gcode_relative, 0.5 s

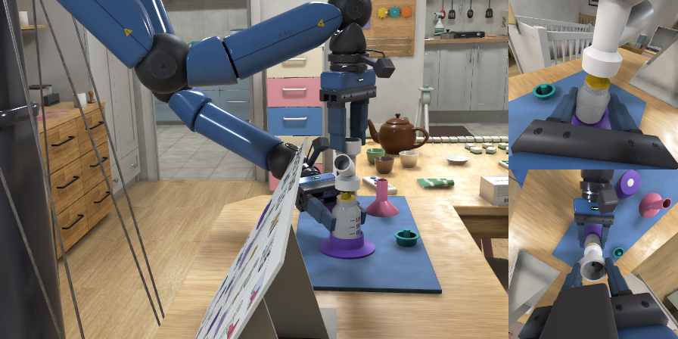R 598 -43 1031, 0 -1 -100, 59 81 -1, 45. L 595 -43 886, 61 -75 -27, -78 -63 0, 56. Base. Camera 654 -1063 1255, -21 94 -26, 98 21 -3

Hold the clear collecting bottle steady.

T1 G91 G1 X0.0 Y0.0 Z0.0 A0.0 B0.0 C0.0 S38.9
T2 G91 G1 X0.4 Y0.7 Z-0.1 A0.4 B0.1 C0.0 S43.5
